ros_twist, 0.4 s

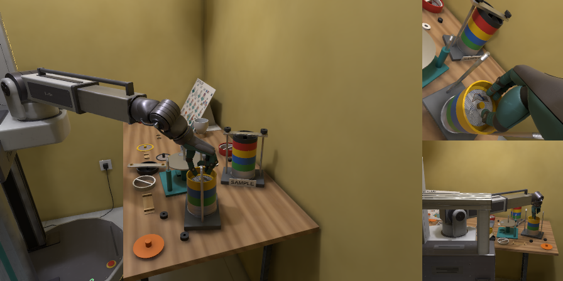R 514 -601 953, -4 -8 -100, 99 -10 -3, 27, tips 15 27 122, 24 68 123, 6 69 122, -9 32 79, -18 32 70. Base. Camera 204 -1240 1376, 43 80 -40, 88 -48 0

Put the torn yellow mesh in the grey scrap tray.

twist: {linear: {x: -0.001, y: 0.000, z: -0.039}, angular: {x: 0.00, y: 0.00, z: 0.00}}
gripper: {position: 0.014}
thumb: {thumb_x: 0.000, thumb_y: 0.017, thumb_z: 0.000}
index: {index_x: 0.000, index_y: -0.023, index_z: -0.003}
middle: {middle_x: 0.000, middle_y: -0.016, middle_z: 0.002}
ring: {ring_x: 0.000, ring_y: 0.000, ring_z: 0.000}
little: {little_x: 0.000, little_y: 0.000, little_z: 0.000}
cmd_vel: {linear: {x: 0.000, y: 0.000}, angular: {z: 0.000}}
